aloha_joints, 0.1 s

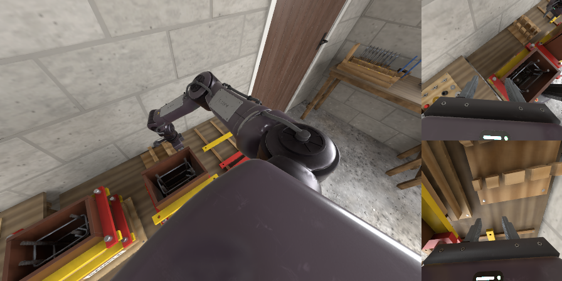R joints 82 26 -128 60 -62 5 60, 534 -308 105, -8 -22 -97, 94 -34 0, 46. L joints 109 54 -111 62 -69 35 45, 626 369 415, 25 -43 -87, -87 -50 0, 60. Torso joints 839. Base. Camera 105 -56 810, 38 -46 -80, -77 -64 0
[1.898, 0.940, -1.936, 1.083, -1.206, 0.611, 0.782, 0.55, 1.431, 0.446, -2.227, 1.046, -1.077, 0.095, 1.039, 0.41, 0.839, 0.000, 0.000, 0.000]

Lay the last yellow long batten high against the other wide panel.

[1.900, 0.939, -1.937, 1.082, -1.208, 0.612, 0.781, 0.55, 1.383, 0.592, -2.185, 1.103, -1.044, -0.003, 0.920, 0.41, 0.838, 0.000, 0.000, 0.000]
